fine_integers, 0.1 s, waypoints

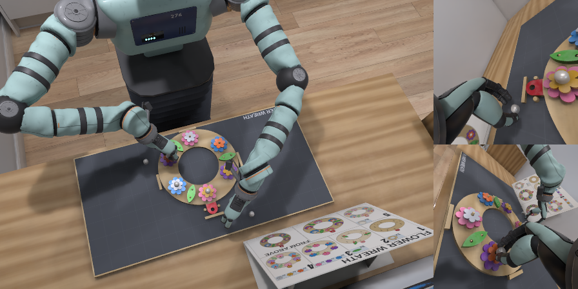R 397 -85 63, 0 0 -100, 71 70 0, 8, tips 12 29 105, 20 49 106, 5 50 105. L 633 44 42, 0 0 -100, -71 71 0, 26, tips 12 -20 104, 20 -58 106, 5 -59 106. Base. Camera 848 -121 1128, -38 17 -91, 30 95 5
39684,-8475,6344,-12078,-29000,1,812,1195,2880,10472,2021,4878,10609,539,5026,10515,63310,4428,4249,-11995,29003,19,2633,1244,-1954,10423,1966,-5825,10553,482,-5868,10563,0,0,0

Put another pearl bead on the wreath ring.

39669,-8479,6154,-12068,-29029,49,0,1353,3725,10262,1892,4308,10425,498,4830,10409,63276,4407,3987,-12001,29008,6,2716,1236,-1945,10420,1968,-5819,10555,482,-5862,10566,49,-83,9
